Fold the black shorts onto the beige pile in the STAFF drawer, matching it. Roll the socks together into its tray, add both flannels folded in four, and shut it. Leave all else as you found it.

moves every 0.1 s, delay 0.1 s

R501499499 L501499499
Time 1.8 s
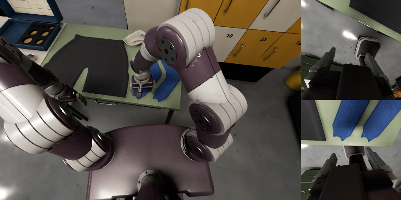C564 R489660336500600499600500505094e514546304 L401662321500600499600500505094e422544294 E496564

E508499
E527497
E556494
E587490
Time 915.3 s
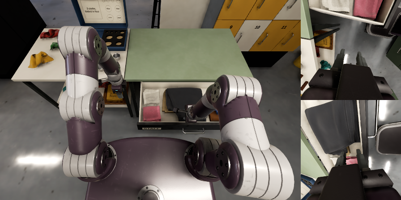C560 R552691331500593536499536407035e549570293 L453678362500600500499500400039e452559327 E500560

R523511474510500500500e531514507
R517520477511500499500e534529507 Le500500500
R515524477512500499500e541538501 Le500499500
R514524476512500500500e550544490 Le500501501
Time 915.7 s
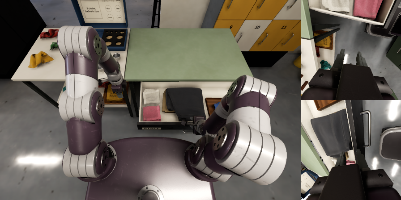C560 R562697321500587550500550413035e562575296 L453678362500600500499500400039e452559327 E500560

R514524475512501500500e555546475 Le500500500
R514523475512501500500e555548457 Le501500500
R514523475512500500500e551547441 L500499499e500499500
R512520477511500499500e538542436 Le500501501
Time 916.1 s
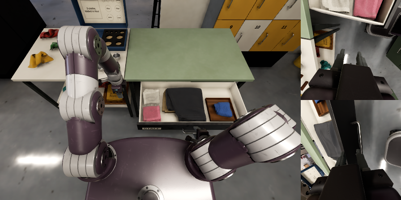C560 R567707311500576565499565424035e586595284 L453678362500600500499500400039e452559327 E500560

R507511486506501499500e518524460
R501503495
hold
hold
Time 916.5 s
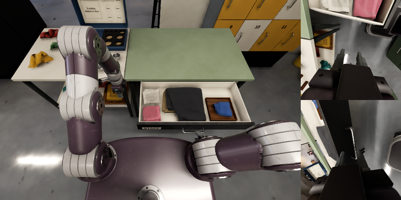C560 R570711307501570571499571430035e596607267 L453677362500600500499500400039e451559327 E500560

hold
R500502499500500500493
R497515504e503518510 Le500500501
R495527509e502531521 Le500499501
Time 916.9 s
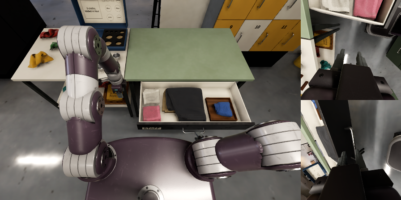C560 R570712307501570571500571430028e596607267 L453677362500600500499500400039e452559327 E500560

R497525512
R499517512
R499513512
R499511511
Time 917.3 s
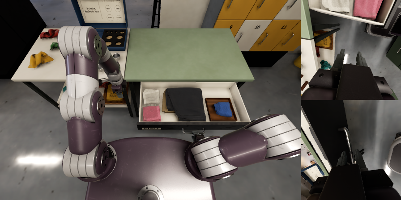C560 R569723312501571571499571429028e595618277 L453678362500600500499500400039e451559327 E500560

R499506507
hold
hold
R500499499500500500472
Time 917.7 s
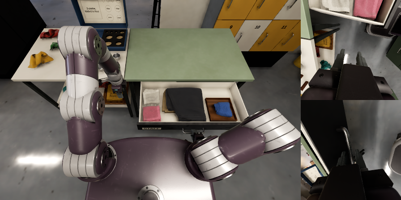C560 R569726315501571571500571429028e592621283 L453678362500600500499500400039e452559327 E500560

hold
hold
hold
hold
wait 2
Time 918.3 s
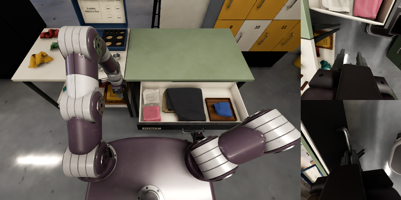C560 R569726315501571571499571429011e592621284 L453678362500600500499500400039e452559327 E500560

R500500503501500500500
R500500508
R500500515502500500500
R500500521504500500500
R500500527505500500500
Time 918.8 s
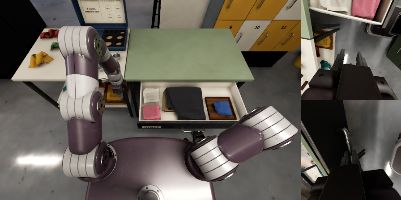C560 R569726319501570571499571430011e590621289 L453678362500600500499500400039e452559328 E500560

R500500532505500500500
R500500537506499500500
R500499539506499500500
R500499540506499500500
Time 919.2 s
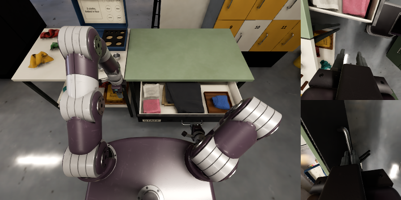C560 R570726332502564576499576436011e583623301 L453678362500600500499500400039e452559327 E500560

R499499541507499500500
R499498540507499500500
R499498536506499500500
R499498523505499500500
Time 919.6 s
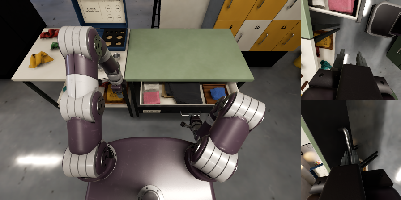C560 R570726350501558582499582442011e575624311 L453678362500600500499500400039e452559327 E500560

hold
hold
hold
hold
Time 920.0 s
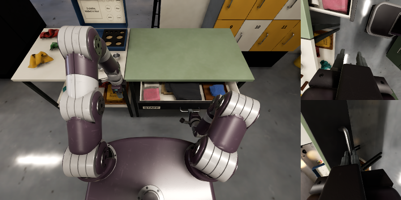C560 R569726355501555584499584445011e573626312 L453678362500600500499500400039e452559326 E500560

hold
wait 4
R499498515503500500500
R499498533505500500500
R500498542507500500500
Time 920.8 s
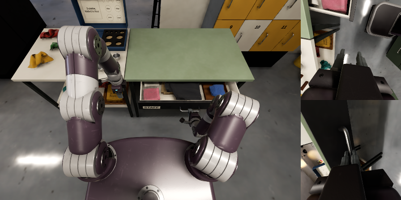C560 R569726358501553585499585447011e572626313 L453678362500600500499500400039e452559327 E500560

R500498541507499500500
R500498539507499500500
R500498539507499500500
R499498538507500500500
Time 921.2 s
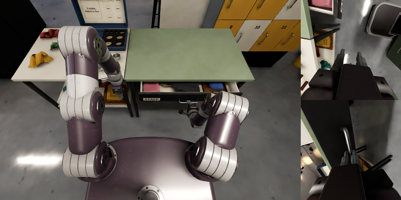C560 R570726376501545589499589455011e567631318 L453678362500600500499500400039e452559327 E500560

R499498538507500500500
R499497533506500500500
R500497528505500500500
R500497525505500500500
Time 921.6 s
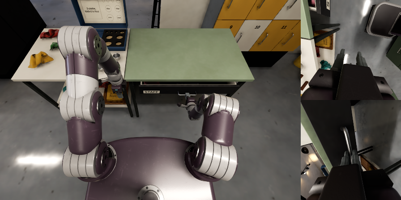C560 R570726393501537593499593463011e564638321 L453678362500600500499500400039e452559327 E500560

R500497521504500500500
R499497512
hold
hold
